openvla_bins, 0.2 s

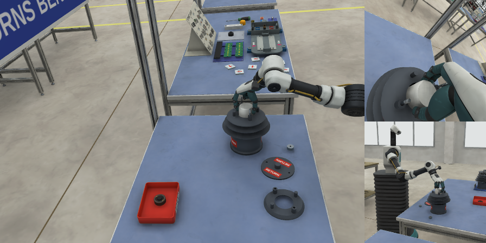R 257 -52 1343, 12 82 56, -79 -26 55, 51, tips 16 12 125, 24 78 125, 7 79 126, -10 43 56, -22 42 51. Base. Camera 923, -12 -82 -56

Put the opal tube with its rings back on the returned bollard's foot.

128 128 128 129 129 126 98 128 128 128 128 128 128 128 128 128 128 128 128 128 128 128 128 128 128
